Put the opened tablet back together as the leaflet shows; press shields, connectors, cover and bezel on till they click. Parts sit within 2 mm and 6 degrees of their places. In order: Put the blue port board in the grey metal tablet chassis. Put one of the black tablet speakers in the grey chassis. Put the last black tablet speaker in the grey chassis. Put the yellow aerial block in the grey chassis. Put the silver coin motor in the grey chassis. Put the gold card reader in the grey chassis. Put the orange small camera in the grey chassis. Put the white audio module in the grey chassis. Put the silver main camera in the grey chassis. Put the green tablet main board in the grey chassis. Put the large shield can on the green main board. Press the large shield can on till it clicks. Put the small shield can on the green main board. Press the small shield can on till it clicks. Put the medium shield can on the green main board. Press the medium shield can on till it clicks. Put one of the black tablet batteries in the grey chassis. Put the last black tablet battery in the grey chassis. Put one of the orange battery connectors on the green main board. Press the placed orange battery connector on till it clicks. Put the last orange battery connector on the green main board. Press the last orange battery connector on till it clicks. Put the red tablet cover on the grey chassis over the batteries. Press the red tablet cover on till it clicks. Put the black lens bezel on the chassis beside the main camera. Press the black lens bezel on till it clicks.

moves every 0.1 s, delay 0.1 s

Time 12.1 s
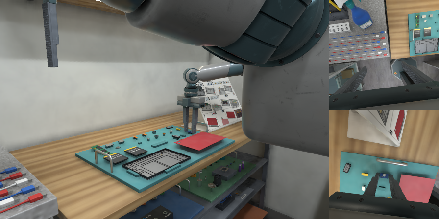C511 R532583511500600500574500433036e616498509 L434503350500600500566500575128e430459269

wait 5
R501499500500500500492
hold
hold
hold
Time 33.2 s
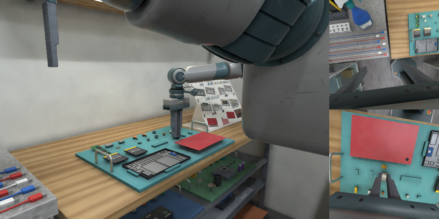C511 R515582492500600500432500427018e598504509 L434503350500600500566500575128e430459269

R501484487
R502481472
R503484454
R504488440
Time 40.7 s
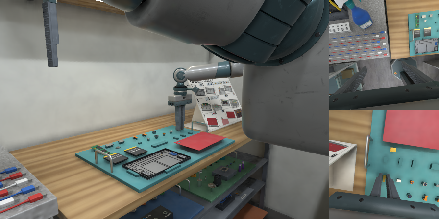C511 R520582521500600499432500427015e604502509 L434503350500600500566500575128e430459269

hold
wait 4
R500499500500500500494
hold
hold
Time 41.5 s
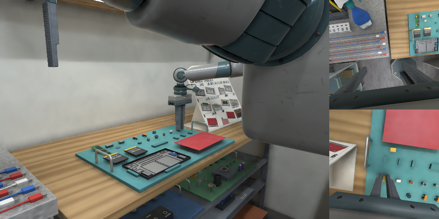C511 R520582521500600499432500427009e604502510 L434503350500600500566500575128e430459269

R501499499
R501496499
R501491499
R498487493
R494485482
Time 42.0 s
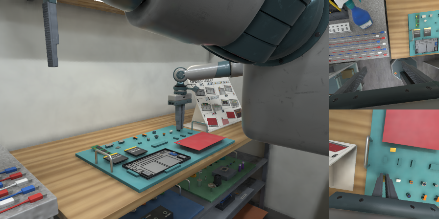C511 R520581521500600499432500427009e604501510 L434503350500600500566500575128e430459269

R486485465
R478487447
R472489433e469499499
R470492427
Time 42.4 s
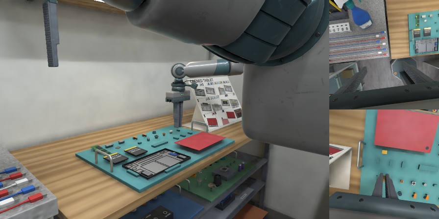C511 R516577512500600500432500427009e601501510 L434503350500600500566500575128e430459269

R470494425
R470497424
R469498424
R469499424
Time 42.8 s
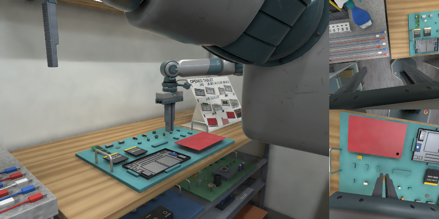C511 R506575486500600500432500427009e588502508 L434503350500600500566500575128e430459269

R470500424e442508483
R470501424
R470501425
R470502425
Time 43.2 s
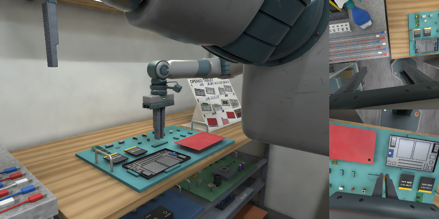C511 R493575457500600500432500427009e563505501 L434503350500600500566500575128e430459269

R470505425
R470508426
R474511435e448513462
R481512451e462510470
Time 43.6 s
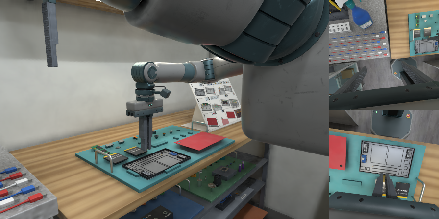C511 R484577435501600500432500427009e547509492 L434503350500600500566500575128e430459269

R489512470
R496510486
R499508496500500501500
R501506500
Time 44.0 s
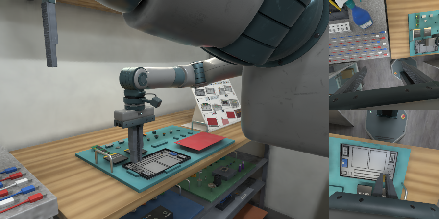C511 R478581422500600500432500427009e537513483 L434503350500600500566500575128e430459269

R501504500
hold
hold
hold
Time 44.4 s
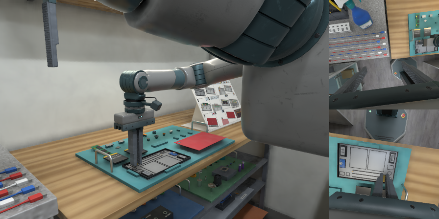C511 R478583422500600500432500427009e537513483 L434503350500600500566500575128e430459269

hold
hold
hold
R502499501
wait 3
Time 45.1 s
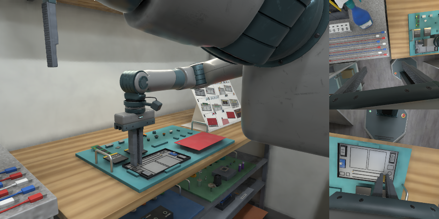C511 R479583422500600500432500427009e537513483 L434503350500600500566500575128e430459269

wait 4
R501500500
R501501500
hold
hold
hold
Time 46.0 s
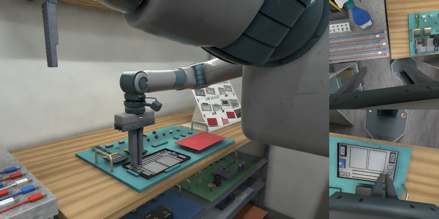C511 R478583422500600500432500427009e537514483 L434503350500600500566500575128e430459269

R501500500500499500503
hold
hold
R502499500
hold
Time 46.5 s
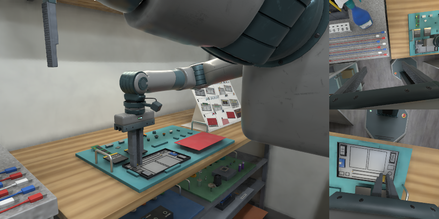C511 R478583422500600500433500426012e537514483 L434503350500600500566500575128e430459269

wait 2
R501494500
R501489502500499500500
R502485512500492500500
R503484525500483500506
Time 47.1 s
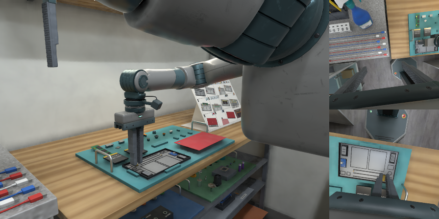C511 R479581422500600500433500426012e537513483 L434503350500600500566500575128e430459269

R505487545500469500500
R507490559500458500500e530473528
R507493569500452500500e536472530
R508495571500450500500e536475527
